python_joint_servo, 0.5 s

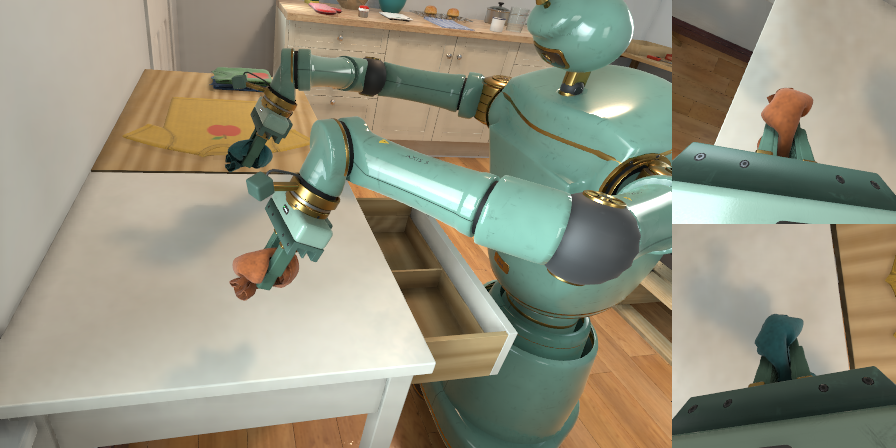R joints 109 32 -78 80 99 -97 72, 725 -182 874, 44 4 -90, 9 -100 0, 15. L joints 121 32 -98 82 104 -91 90, 716 199 874, 43 8 -90, 18 -98 0, 14. Torso joints 135. Base. Camera 763 680 1280, -24 -81 -54, -97 20 12
right.servo_j([1.896, 0.556, -1.369, 1.401, 1.729, -1.697, 1.258])
right.gripper.move(0.015)
left.servo_j([2.117, 0.557, -1.718, 1.432, 1.815, -1.591, 1.564])
left.gripper.move(0.014)
torso.move(0.135)
base.move(0.000, 0.000, 0.000)

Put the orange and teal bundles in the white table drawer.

right.servo_j([1.896, 0.556, -1.369, 1.400, 1.729, -1.696, 1.257])
right.gripper.move(0.009)
left.gripper.move(0.008)
base.move(-0.015, 0.000, 0.000)
